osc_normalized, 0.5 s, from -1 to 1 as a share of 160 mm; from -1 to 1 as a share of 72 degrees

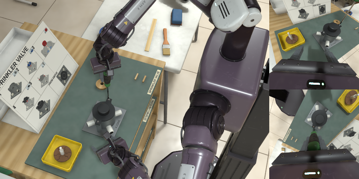R 496 -8 258, 2 -2 -100, 76 65 0, 29. L 423 218 130, 63 -43 -65, -57 -82 0, 76. Base. Camera 91 801 1434, 19 -55 -81, -94 -35 1

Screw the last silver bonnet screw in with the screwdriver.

[0.000, 0.005, 0.000, 0.000, 0.000, 0.240, 0.99, 0.000, 0.000, 0.000, 0.000, 0.000, 0.000, -0.37, 0.000, 0.000, 0.000]
